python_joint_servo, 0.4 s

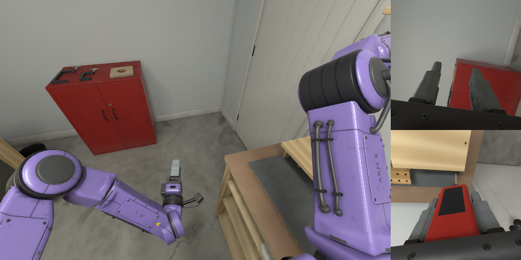R joints 132 6 -77 73 77 -91 26, 432 -657 341, 14 -18 -97, 95 29 8, 46. L joints 101 -3 41 113 -141 -122 -88, 490 -45 128, 96 -26 2, 2 0 -100, 44. Torso joints 784. Base. Head -15 43. Camera 130 -22 656, 70 -20 -68, -27 -96 0
right.servo_j([2.299, 0.104, -1.345, 1.278, 1.347, -1.581, 0.456])
right.gripper.move(0.046)
left.servo_j([1.762, -0.051, 0.712, 1.980, -2.469, -2.123, -1.537])
left.gripper.move(0.044)
torso.move(0.784)
base.move(0.000, 0.000, 0.000)
head.move(-0.270, 0.750)

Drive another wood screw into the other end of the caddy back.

right.servo_j([2.264, 0.195, -1.197, 0.960, 1.363, -1.937, 1.167])
right.gripper.move(0.036)
left.servo_j([1.763, -0.048, 0.712, 1.984, -2.469, -2.126, -1.536])
